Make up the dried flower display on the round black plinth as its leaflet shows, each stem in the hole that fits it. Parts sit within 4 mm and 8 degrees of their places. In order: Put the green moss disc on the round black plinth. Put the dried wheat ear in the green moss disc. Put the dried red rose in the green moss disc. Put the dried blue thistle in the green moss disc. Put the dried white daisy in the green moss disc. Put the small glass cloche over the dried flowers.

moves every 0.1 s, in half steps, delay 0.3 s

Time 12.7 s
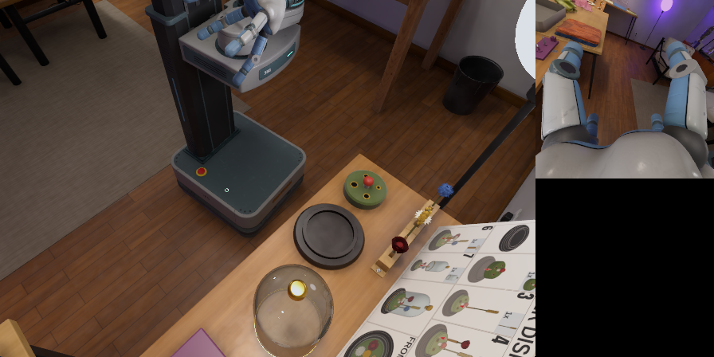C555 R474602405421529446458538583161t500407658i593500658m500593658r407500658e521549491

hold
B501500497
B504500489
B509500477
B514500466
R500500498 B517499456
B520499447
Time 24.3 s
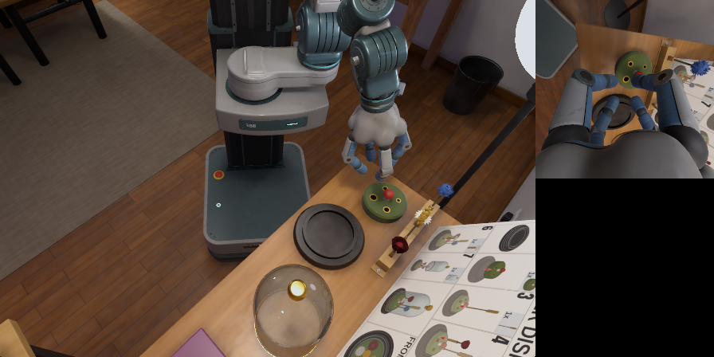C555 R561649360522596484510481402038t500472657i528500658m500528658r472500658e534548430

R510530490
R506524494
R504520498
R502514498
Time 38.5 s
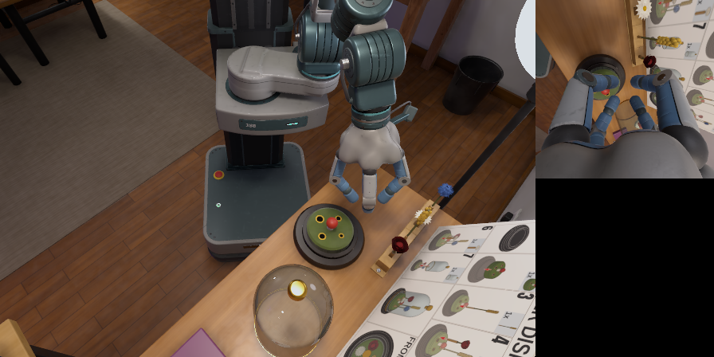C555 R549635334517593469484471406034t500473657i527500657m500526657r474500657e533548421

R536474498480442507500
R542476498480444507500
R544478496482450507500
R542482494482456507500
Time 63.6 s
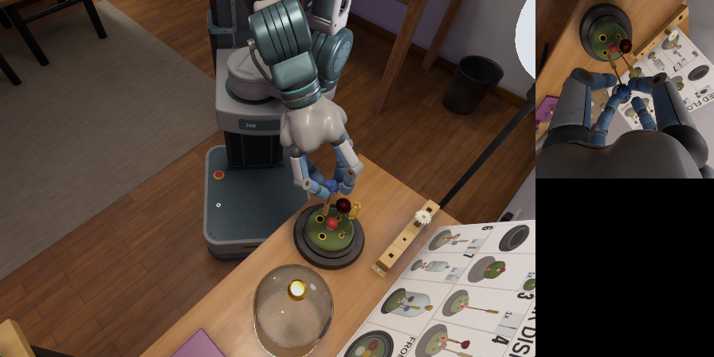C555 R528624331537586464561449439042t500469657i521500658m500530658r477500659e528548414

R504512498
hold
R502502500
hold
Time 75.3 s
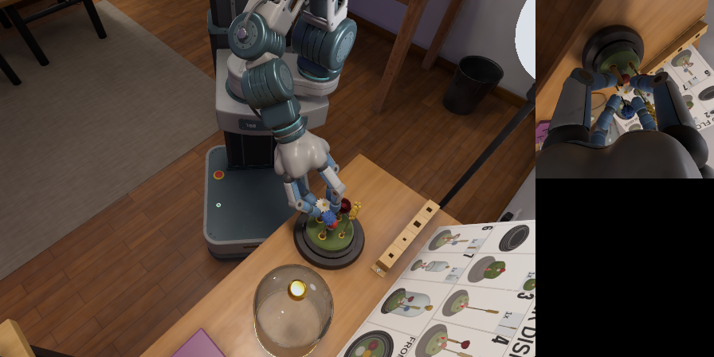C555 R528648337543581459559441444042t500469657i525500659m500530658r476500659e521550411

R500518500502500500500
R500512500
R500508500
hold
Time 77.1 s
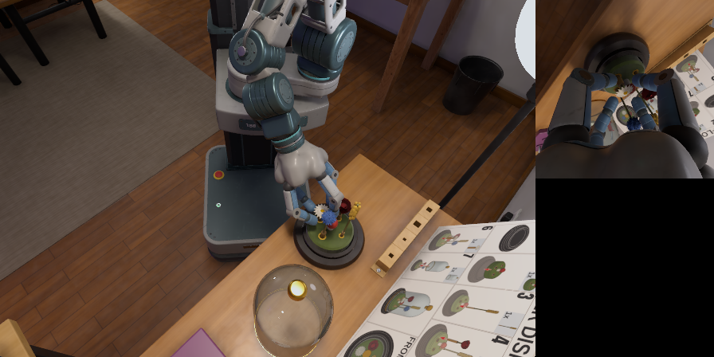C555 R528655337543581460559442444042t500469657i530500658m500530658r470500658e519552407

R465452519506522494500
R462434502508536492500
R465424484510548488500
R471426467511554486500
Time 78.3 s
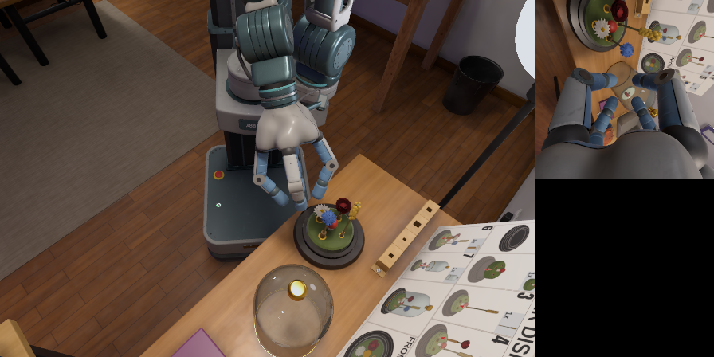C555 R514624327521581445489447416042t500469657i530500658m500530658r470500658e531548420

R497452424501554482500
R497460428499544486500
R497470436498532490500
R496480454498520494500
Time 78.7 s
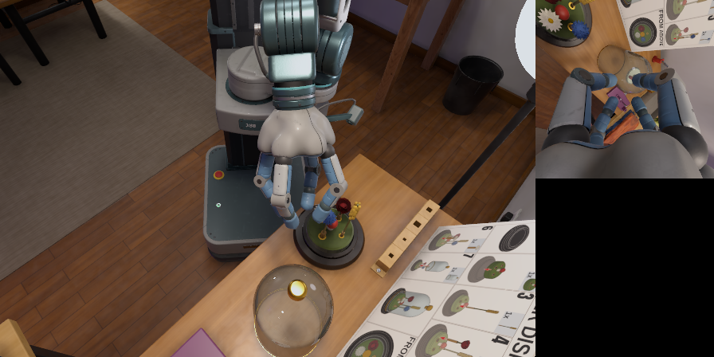C555 R512613313507581442449453428042t500469657i530500658m500530658r470500658e530548417

R497490470498512496500
R499496486
R498498492
hold
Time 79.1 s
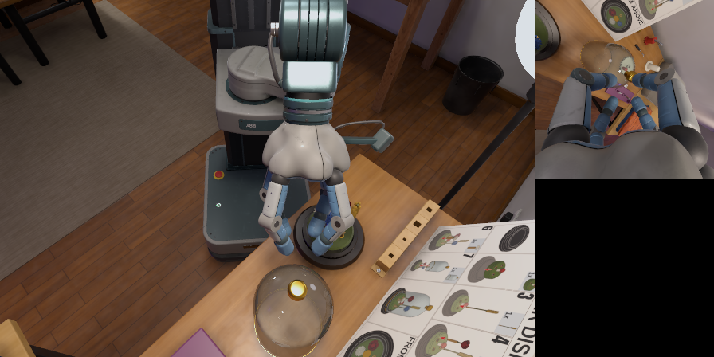C555 R511607299499581442429459443042t500469657i530500658m500530658r470500658e527548408

hold
hold
R499516488
R497532476
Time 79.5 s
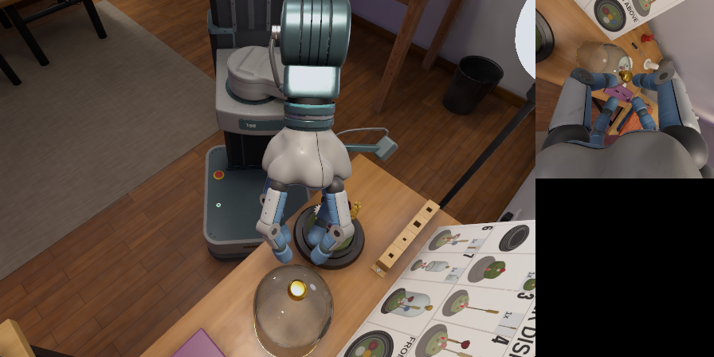C555 R511606297498581441427459445042t500469657i530500658m500530658r470500658e527548406

R497544466
R500544464
R497540468
R497534474
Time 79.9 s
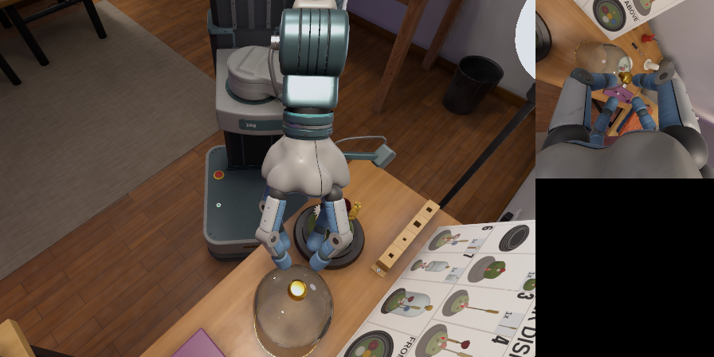C555 R511609295498581441427459445042t500469657i530500658m500530658r470500658e526549403

R499524482
R500516490
R500510494
R500506496
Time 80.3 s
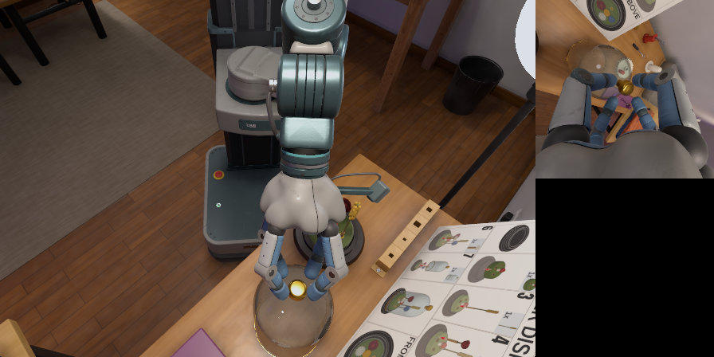C555 R510618288498581441427459445042t500469657i530500658m500530658r470500658e525551396

Rr499500500
hold
hold
Rt500504501i495500500m500495500r505500500
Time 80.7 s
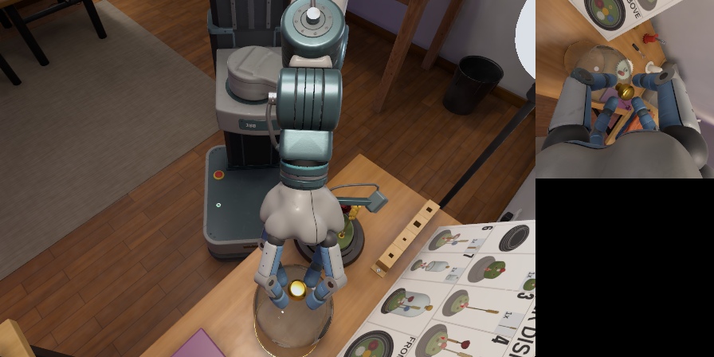C555 R510620286498581441427459445042t500470657i530500658m500530658r470500658e524551394

hold
Rt500505500i495500500m500495500r505500500
Rt500506500i494500500m500495500r505500500
Rt500505500i495500500m500495500r505500500
Rt500505500i499500500m500495500r505500500
Rt500505500m500499500r505500500
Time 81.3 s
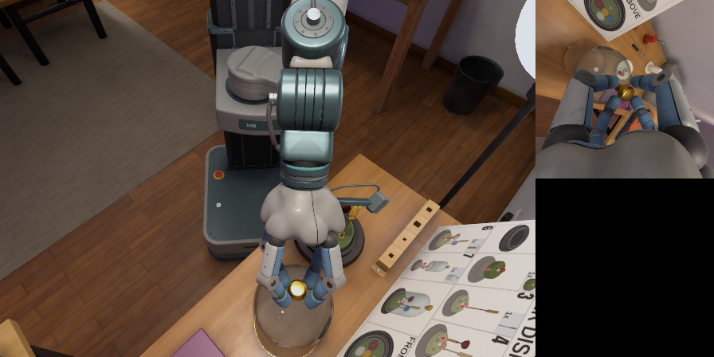C555 R511620286498581441427459445033t500474658i526500658m500526658r475500657e524551394

Rt500505500m500500499r505500500
Rt500500499r503500500
Rt500509495i484500493m500483492r513500493
Rt500517490i471500484m500470484r525500484
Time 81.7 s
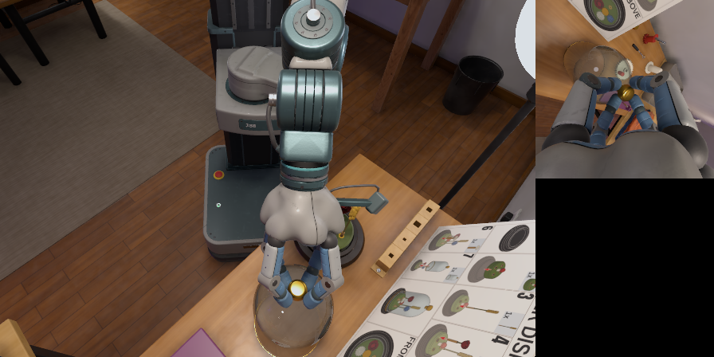C555 R511620286498581441427459445025t500480658i525500658m500524658r480500658e524551393

Rt500519490i470500483m500470483r526500483
Rt500516492i473500485m500473486r523500486
hold
hold
hold
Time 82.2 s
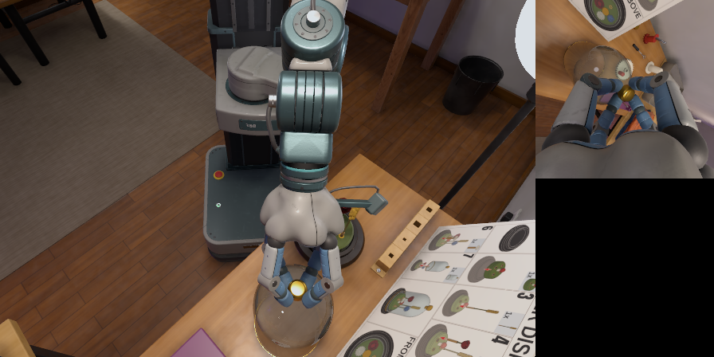C555 R511621286498581441427459445020t500482656i522500657m500521657r483500657e524551393

hold
R500496502
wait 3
R500480504t500519489i468500481m501469481r528500482
R500460508t500521488i465500478m501466478r531500479
R503436518t500522487i464500477m501464477r532500478
R507418532m501464477
R510408544m501464477
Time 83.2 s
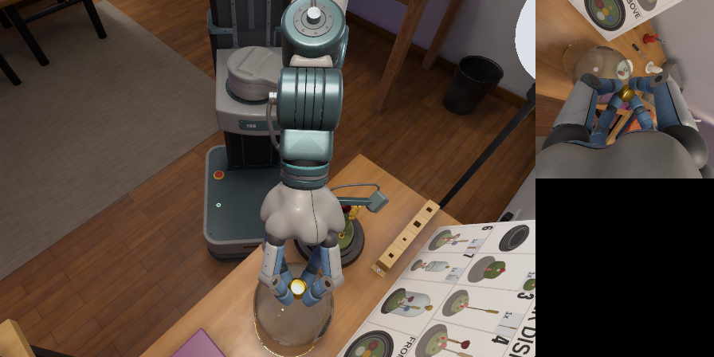C555 R511619286498581441427459445020t500483656i522500657m500521657r483500657e524551394

R512408551m501464477
R514410551
R516410553
R520412557
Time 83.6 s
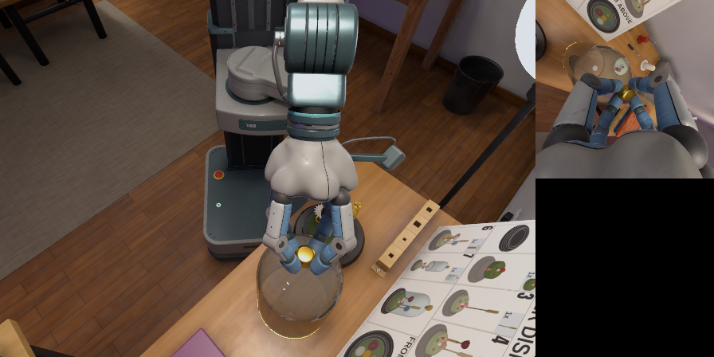C555 R512602294498581441427459445019t500483656i522500657m500521657r483500656e526549402

R524414559
R529420561
R535426566
R543438570
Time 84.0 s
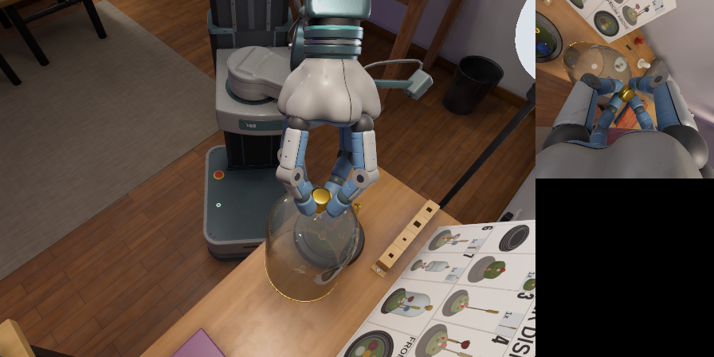C555 R516584305498581441427458446019t500483656i522500657m500521657r483500656e528548412

R553452572
R557476568i464501477m501465477
R553494564i464501477m501465477
R536504550i464501477m501464477
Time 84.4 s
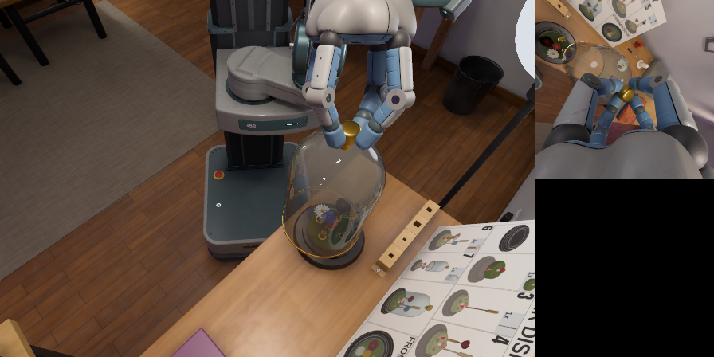C555 R524571318498581441427458445019t500483656i522500657m500521657r483500656e530548421

R521502533i464501477m501464477
R507502518i464501477m501464477
R504500510i464501477m501464477
Ri464501477m501464477
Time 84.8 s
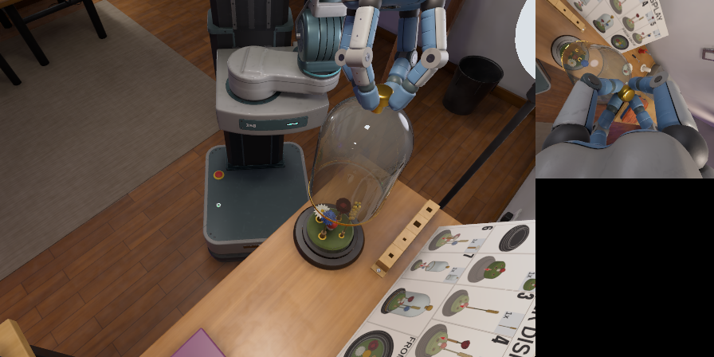C555 R534570330499581441427459445019t500483656i522500657m500521657r483500656e532548433

Ri464501477m501464477
Ri464501477m502464477
R500496502i464501477m502464477
Ri464501477m502464477
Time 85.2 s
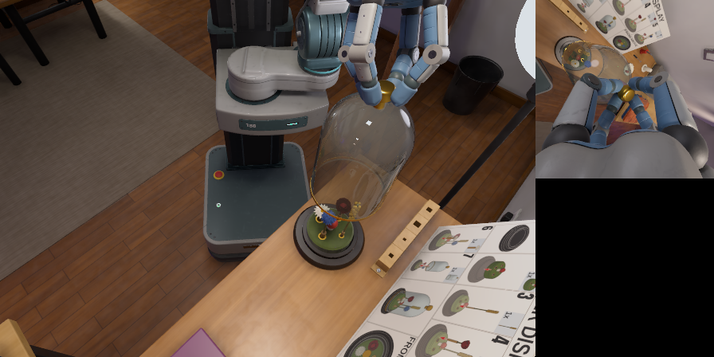C555 R535570332498581441427459445019t500483656i522500657m500521657r483500656e532548435

Ri464501477m502464477r532501478
R498508502i464501477m502464477r532501478
R498528504498500502500i464501476m502464476r532501477
R498546502i464501476m502464477r532501477
R498556502498500500500t500521488i464501476m502464477r532501477
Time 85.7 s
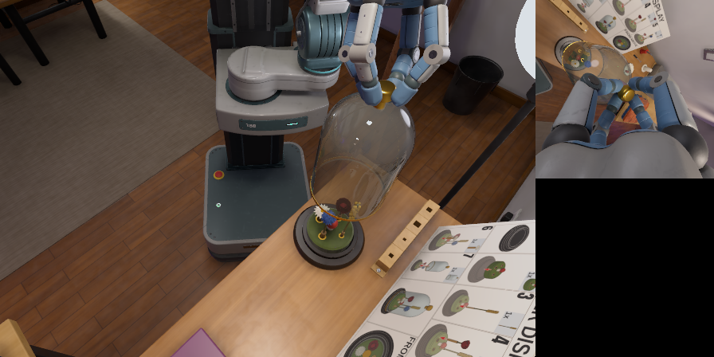C555 R535570332498581441427459445019t500483656i522500657m500521657r483500656e533548435

R498562498i464501477m502464477r532501478
R498566494502500500500i464501477m502464477r532501478
R498568492506500500500i464501476m502464477r532501477
R499570488i464501476m502464477r532501477
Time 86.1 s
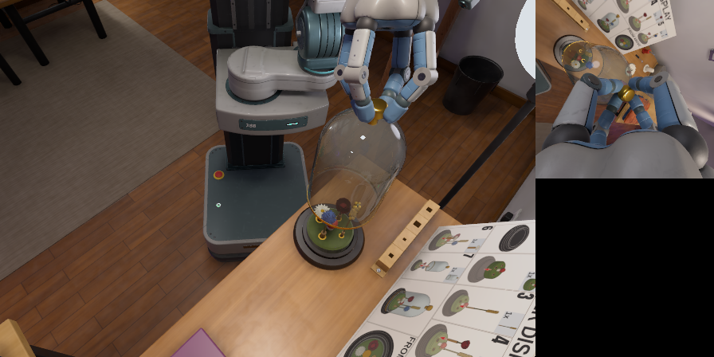C555 R535579332498580440427458446019t500483656i522500657m500521657r483500656e532548439

R499566488504500498500i464501476m502464477r532501477
R498562490504500498500i464501476m502464476r532501477
R498554492506500500500i464501476m502464477r532501477
R498544492i464501476m502464477r532501477
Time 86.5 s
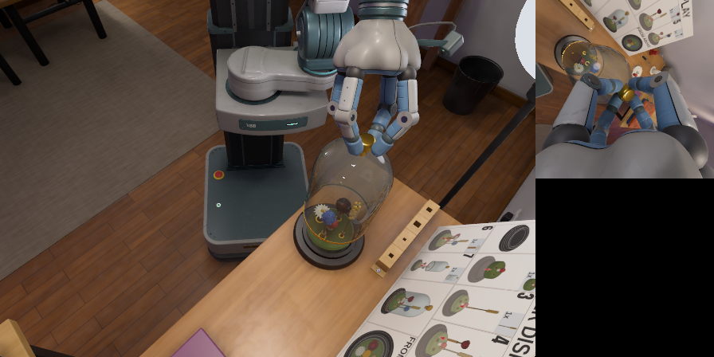C555 R535594330498582442427459445019t500483656i522500657m500521657r483500656e532548439

R500534492504500500500i464501476m502464477r532501477
R500526496i464501476m502464476r532501477
R500518502i464501476m502464477r532501477
R500512506i464501476m502464477r532501477
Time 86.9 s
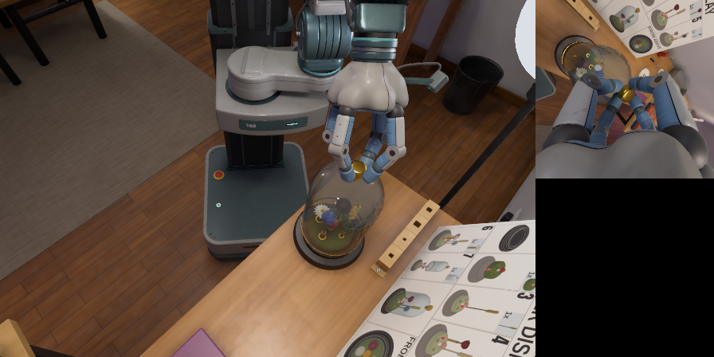C555 R535607327498584445427461444019t500483656i522500657m500521657r483500656e533548435

R500506510i464501476m502464477r532501477
R499502514t501521488i464501476m502464476r532501477
R499500516498500500500t501521488i464501476m502464476r532501477
R499500516494500500500t501521488i464501476m502464476r532501477
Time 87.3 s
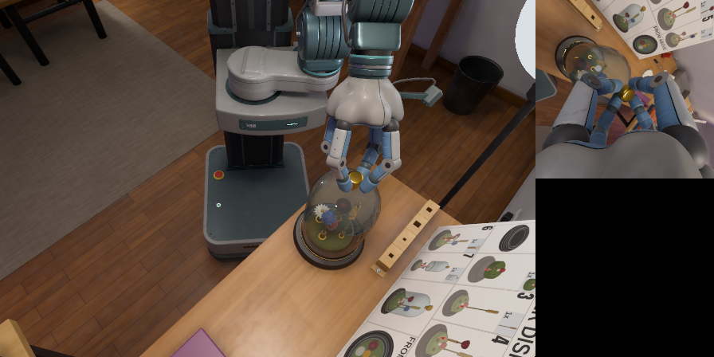C555 R535612327498584446427462443019t500483656i522500657m500521657r483500656e533548434

R499502516494500500500t501521488i464501476m502464476r532501477
R499502518494500500500t501521488i464501476m503464476r532501477
R499504514494500500500t501521488i464501476m503464476r532501477
R502506510494500500500t501521488i464501476m503464476r532501477
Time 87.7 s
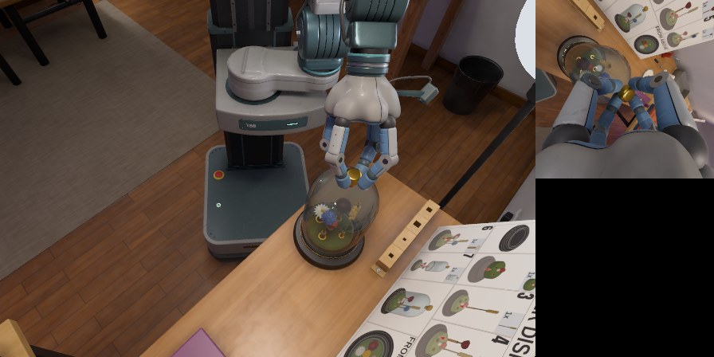C555 R535613330498583444427461444019t500483656i522500657m500521657r483500656e533548437

R502506506t501521488i464501476m503464476r532501477
R500506504498500502500t501521488i464501476m503464476r532501477
Rt501521488i464501476m503464476r532501477
R498500500500500500500i464501476m503464476r532501477
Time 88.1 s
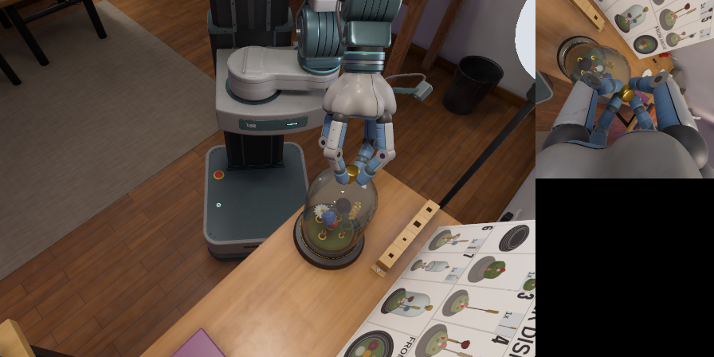C555 R535615332498580440427458446019t500483656i522500657m500521657r483500656e532548442

Rt501520488i464501475m503464476r532501477
Rt501520488i464501475m503464476r532501477
R500498502t501520488i464501475m503464476r532501477
R502500502t501516492i471501483m502472484r525501484
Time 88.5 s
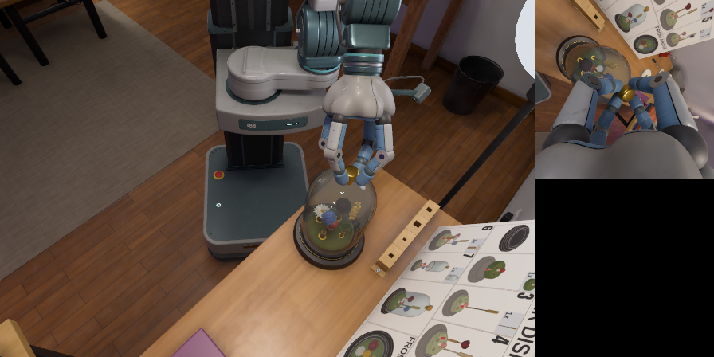C555 R535616332498580440427457446019t500483656i522500657m500521657r483500656e532548442

Rt500505498i490500496m501490496r509500496
Rt500499500i501500500m500501500r499500500
Rt500497500i503500500m500503500r497500500
R500502500t500495500i505500500m500504500r495500500
Rt500484500i513500499m500513499r483500500
Rt500482500i511500499m500514499r480500500
Rt500482501i506500500m500508500r480500501
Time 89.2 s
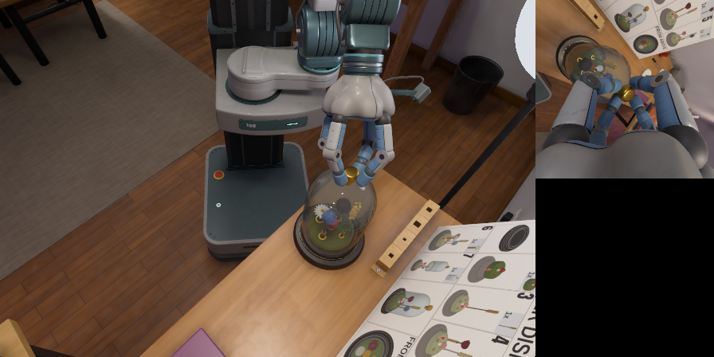C555 R535616332498580440427457446024t500481656i524500658m500524658r482500657e532548442

Rt500487501m500502500r484500501
Rt500493501i499500500m500498500r493500501
Rt500507499i488500496m500487496r512500498
Rt500520494i475500489m500475489r526500491
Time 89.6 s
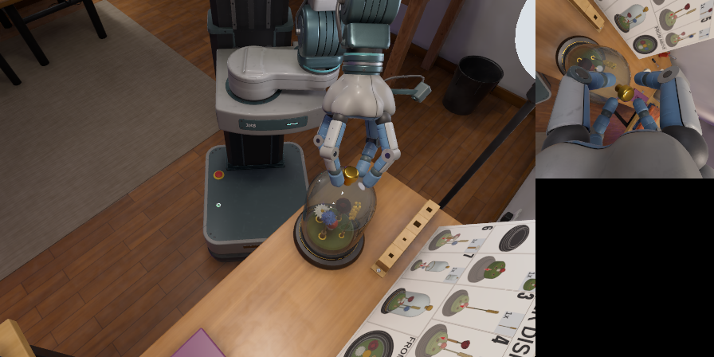C555 R535615332498580439427457446052t500465656i535500657m500536657r467500656e532548442

Rt500528490i466500482m500466482r537500483
Rt500520492i477500487m500475486r525500487
Rt500488506i515500505m500513505r484500506
Rt500482508i518500506m500516505r481500507
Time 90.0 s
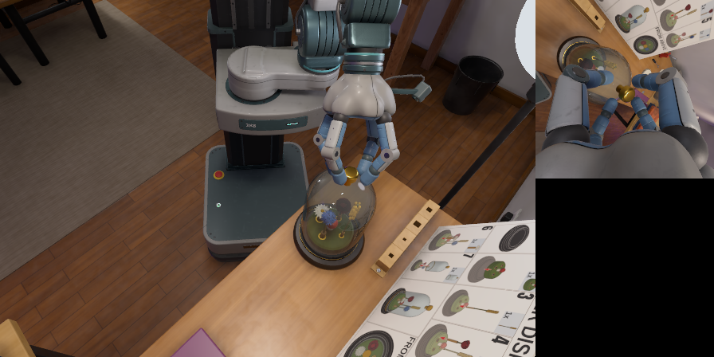C555 R536615333498580440427457446043t500466655i525500654m500527655r473500654e532548442

Rt500482508i520500507m500517506r479500508
Rt500492503i508500503m500508503r488500504
Rt500495502i499500500m500499500r491500503e492508500
R500508500
